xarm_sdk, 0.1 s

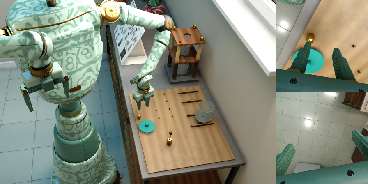R 430 -180 617, 1 -1 -100, 0 100 -1, 110. L 208 348 88, 3 1 -100, 3 100 1, 42. Base. Camera 1130 -309 1314, -59 40 -70, 53 85 3
right.set_servo_cartesian([429.7, -180.2, 617.3, -179.7, 0.6, -179.9])
right.set_gripper_position(850)
left.set_servo_cartesian([208.2, 348.3, 88.3, 179.7, 1.7, 178.1])
left.set_gripper_position(324)
base.move(0.0, 0.0, 0.0)

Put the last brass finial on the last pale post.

right.set_servo_cartesian([429.6, -180.2, 617.3, -179.7, 0.5, -179.9])
left.set_servo_cartesian([215.0, 325.0, 69.3, 179.7, 0.7, 173.3])
